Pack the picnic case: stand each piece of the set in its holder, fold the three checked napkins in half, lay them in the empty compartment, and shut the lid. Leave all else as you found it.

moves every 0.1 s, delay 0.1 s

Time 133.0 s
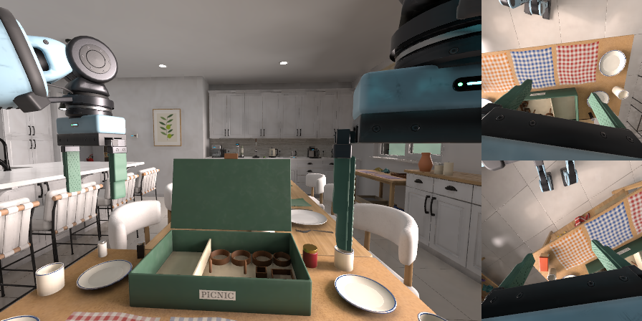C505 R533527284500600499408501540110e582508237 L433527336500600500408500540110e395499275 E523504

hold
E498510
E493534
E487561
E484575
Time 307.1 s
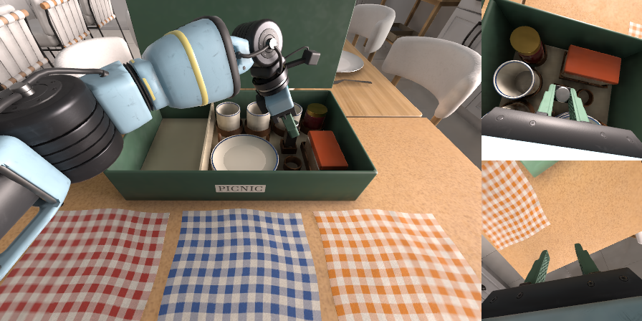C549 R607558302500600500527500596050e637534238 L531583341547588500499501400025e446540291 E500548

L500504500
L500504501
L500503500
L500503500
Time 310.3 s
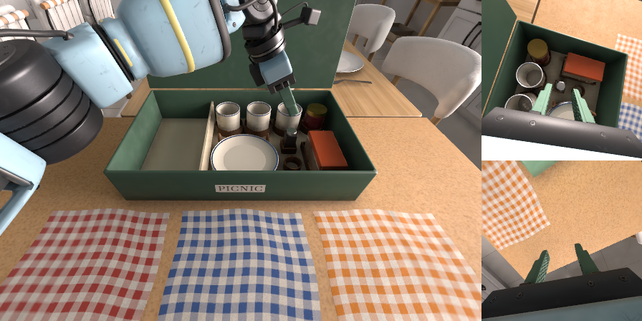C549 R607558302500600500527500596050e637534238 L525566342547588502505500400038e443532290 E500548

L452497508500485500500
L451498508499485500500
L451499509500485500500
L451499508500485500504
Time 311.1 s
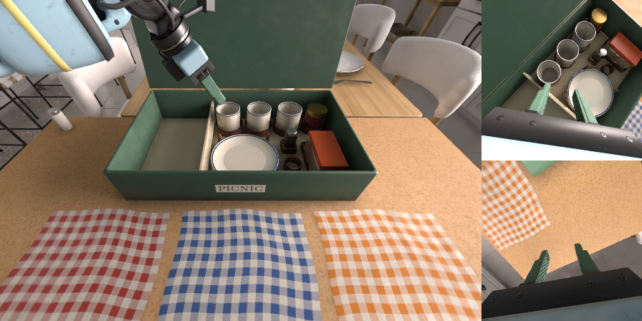C549 R607558302500600500527500596050e637534238 L482564350541588523550500413044e406529286 E500548

L450499508499485500500
L450499508500485500503
L450498508500485501500
L450498508500485500500
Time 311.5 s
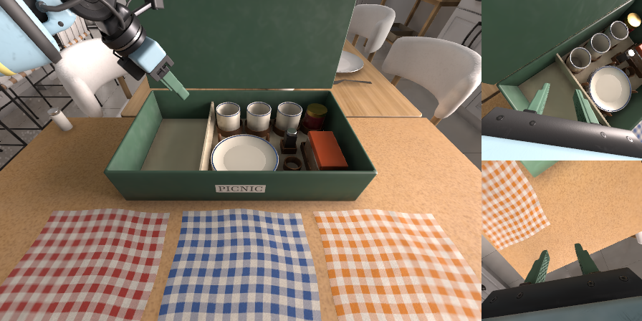C549 R607558302500600500527500596050e638534238 L460563354534588532569500427047e392529279 E500548

L451499508500485500500
L450500508499485500504
L450501508499485500500
L451502508500486501500e485499487
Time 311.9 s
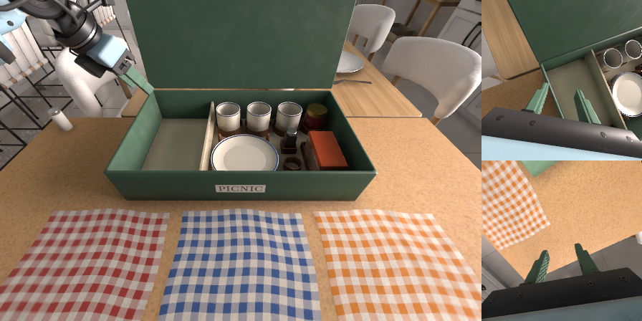C549 R607558302500600500527500596050e638534238 L437563358527588539584499445051e383529273 E500548

L450503508500487501500e486499488
L450503508500488500500e487502489
L451506507500488500500e488505490
L450505507500489500503e490504491
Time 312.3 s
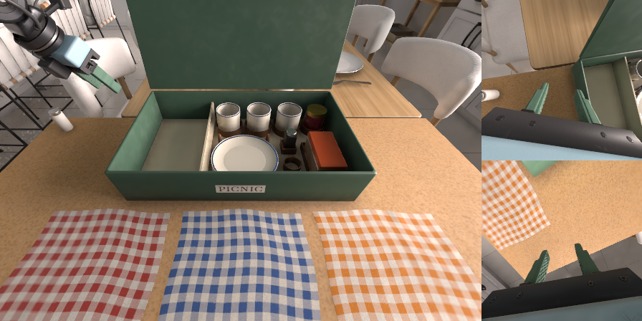C549 R607559302500600500527500596050e638534238 L415565361518588543593499463051e377530268 E500548

L451505507500489500500e492502493
L451506508500489500500
L451507508500489501500
L451507507500489501500
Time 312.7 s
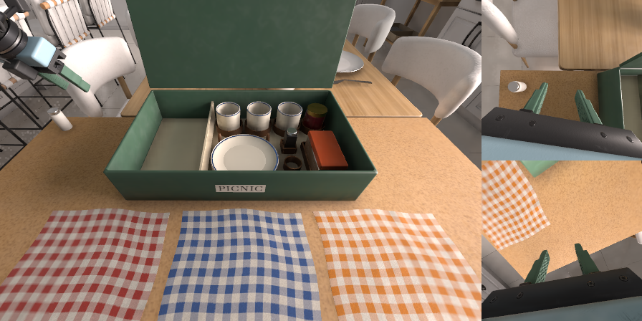C549 R607558302500600500527500596050e637534238 L393567365511589545598499479054e373531265 E500548

L450507507500488500500
L453507506500489500500
L462512505501491501500
L474517504501494501500
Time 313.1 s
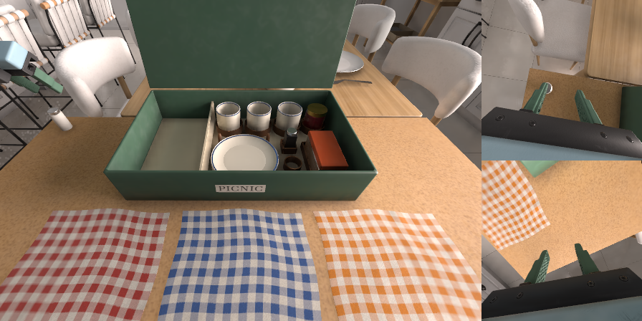C549 R607558302500600500527500596050e638534238 L372570368503589546600499495054e374533265 E500548

L486518503500497500500
L496516501
L501510500
hold
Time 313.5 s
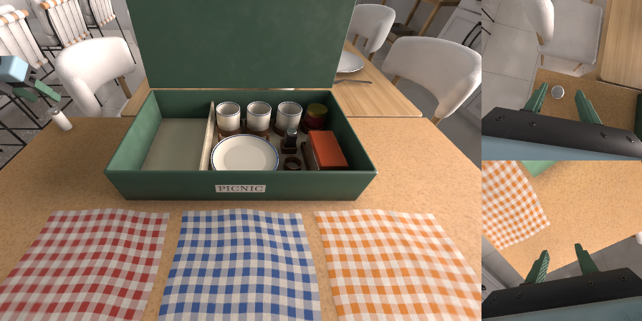C549 R607558302500600500527500596050e638534238 L367577368501589546600499499054e374536266 E500548

hold
hold
L499507500
L498514500
L498518500
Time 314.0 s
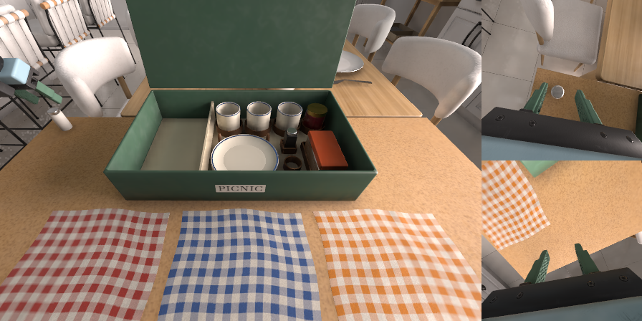C549 R607558302500600500527500596050e637534238 L367579368501589547600499499054e374537266 E500548

L498518500
L499516500
L499514500
L500511500
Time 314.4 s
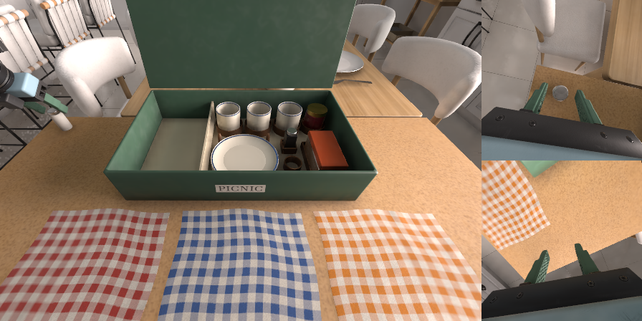C549 R607558302500600500527500596050e638534238 L366586368501588547600499499054e373540266 E500548

L500507500
L500504500
hold
hold
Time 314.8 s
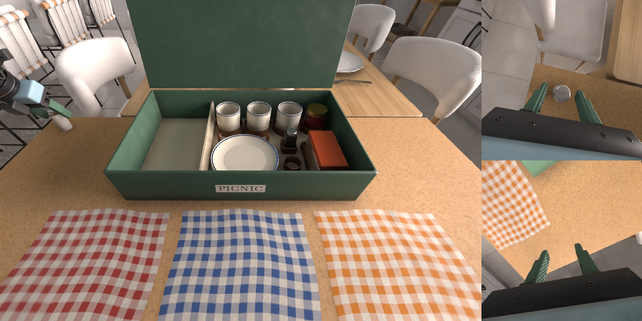C549 R607558302500600500527500596050e637534238 L366590368501588547600499499054e373542265 E500548

L501500500500500500460
L501500500500500500460
L500500500500499500460
L499500500500499500467
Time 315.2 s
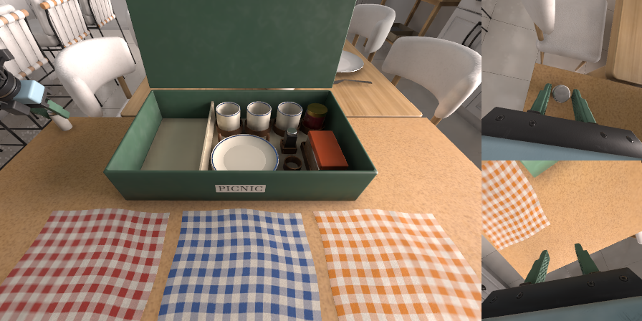C549 R607558302500600500527500596050e637534238 L366590368501588547600499499033e373542265 E500548

hold
L500500500
hold
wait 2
L500489500
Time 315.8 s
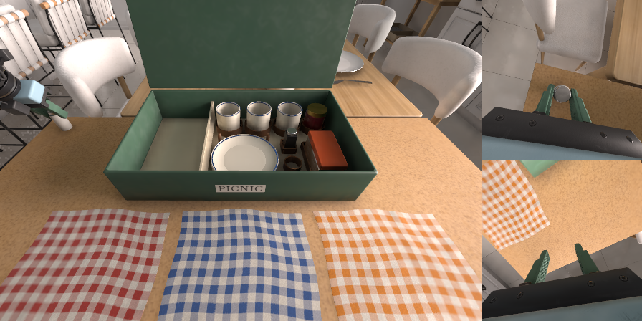C549 R607558302500600500527500596050e637534238 L366590368501588547600499500030e373542265 E500548

L500476500
L500463500
L501456500e505478503
L502455499
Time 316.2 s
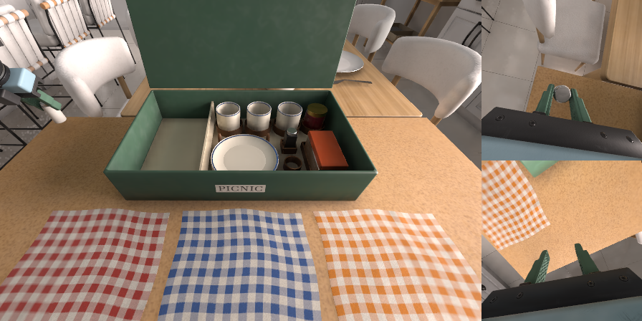C549 R607558302500600500527500596050e638534238 L366581368501588547600499500030e374538266 E500548

L505459498500501500500
L514468497500504500500
L523475495500506500500
L534486492500509500500
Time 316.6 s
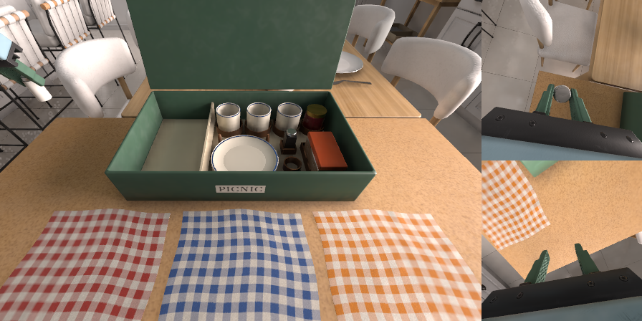C549 R607559302500600500527500596050e638535238 L369564368502588547600499498030e375531266 E500548

L542494490500511500500
L546499489500512500500
L547500489500513500500
Re499500500 L548500488499513500500e499498498
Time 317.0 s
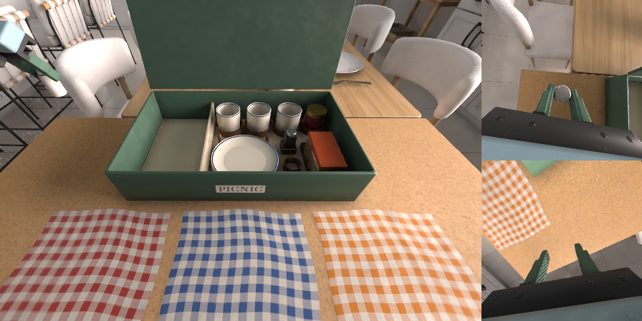C549 R607559302500600500527500596050e638535238 L386560364508588546598500482030e372530263 E500548

L548500488499512499500e501496500
L547500488500512499500
L547499489500513500500
L547500488500513500500
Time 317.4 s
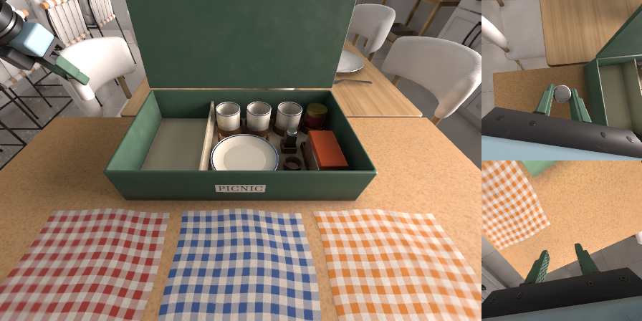C549 R607558302500600500527500596050e638534237 L410559357518588543592500462030e373529264 E500548

L547500488500512500500
L548500488500512500500
L548500489499512499500
L547500488499512499500e512495510
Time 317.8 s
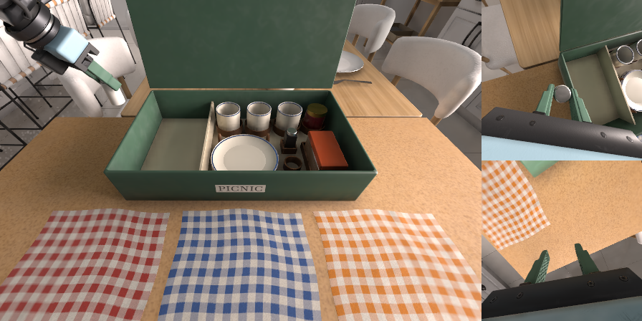C549 R607558302500600500527500596050e638534237 L429559353525588540585500447030e376528266 E500548

Re500503502 L546500488500512500500
L547500488500513500500
L547500488500513500500
L547500488500512500500
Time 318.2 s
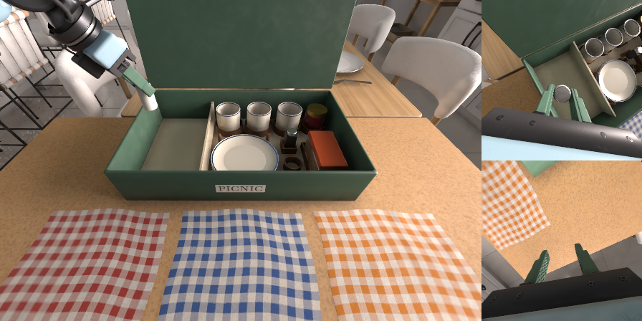C549 R607558302500600500527500596050e637534238 L452559347533589533571500430030e384527273 E500548

L547500488500512499500
L546500488500512499500e523495514
L546499488500512500500
L547499488500512500500
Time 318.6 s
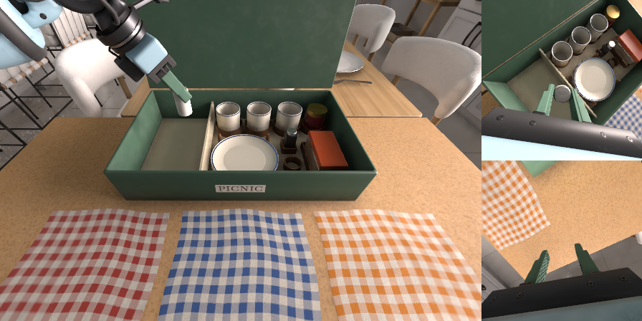C549 R607558301500600500527500596050e638534238 L470559342538589527559499419030e391526278 E500548

L546500488500512500500
L546500488500512500500
L547500488500512499500
L546500488500512499500
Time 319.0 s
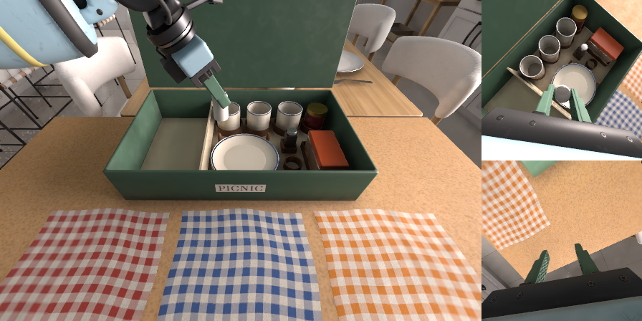C549 R607557301500600500527500596050e637534238 L491559336542589519543499410030e404525284 E500548

L547499488501512500500
L547499487501512500500
L545500487500512500500
L543502488500512499500e537501505
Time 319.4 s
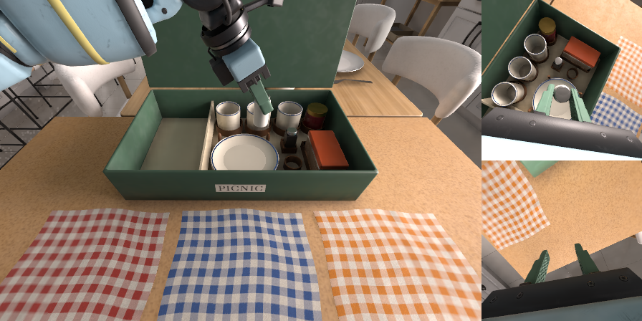C549 R607557301500600500527500596050e637534238 L512558330545589512525500403030e420525288 E500548

L540506489500511499500e534503503
L529518493500508500500e524508502
L516530496500504500500
L506536499
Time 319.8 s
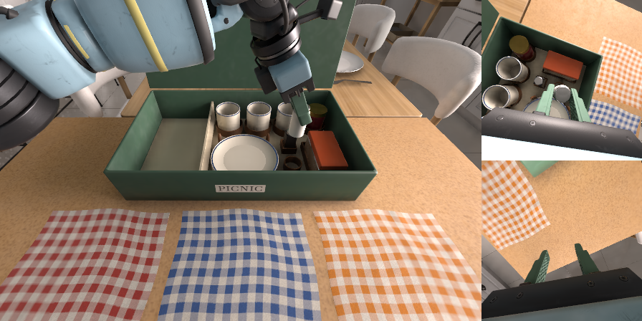C549 R607558302500600500527500596050e637534238 L529563326546589504509499400030e434527290 E500548

L501536500
L500528500
L500519500
L499509500
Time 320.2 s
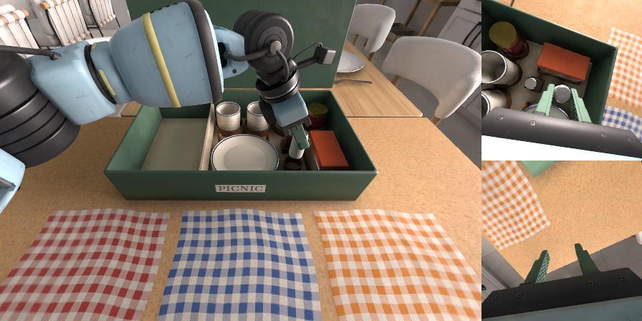C549 R607558302500600500527500596050e638534238 L531577325547588503508499400030e435535291 E500548

L499503500
hold
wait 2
L500501500
L500503500
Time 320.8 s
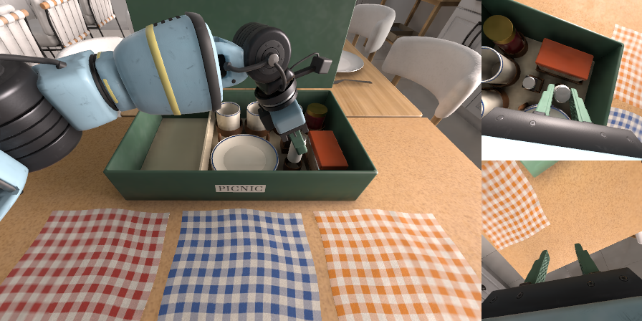C549 R607558302500600500527500596050e637534238 L530580325547588503508499400030e434536291 E500548

L500504500
L500504499
L500504499
L500504500
